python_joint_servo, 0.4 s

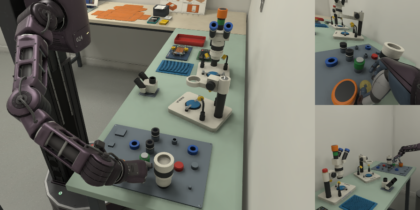R joints 32 56 -34 54 -67 70 131, 463 -369 27, -23 41 -88, 87 50 0, 27, tips 13 12 91, 13 67 91, 5 37 63, -8 34 56, -18 33 50. Torso joints 692. Base. Camera 672 -836 651, -23 78 -59, 96 28 0
arm.servo_j([0.563, 0.983, -0.601, 0.937, -1.177, 1.224, 2.281])
arm.gripper.move(0.027)
arm.move_thumb(0.013, 0.012, 0.091)
arm.move_index(0.013, 0.067, 0.091)
arm.move_middle(0.005, 0.037, 0.063)
arm.move_ring(-0.008, 0.034, 0.056)
arm.move_little(-0.018, 0.033, 0.050)
torso.move(0.692)
base.move(0.000, 0.000, 0.000)

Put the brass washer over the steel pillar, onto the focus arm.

arm.servo_j([0.567, 0.968, -0.605, 0.910, -1.179, 1.224, 2.264])
arm.move_index(0.013, 0.068, 0.091)
arm.move_middle(0.005, 0.037, 0.062)
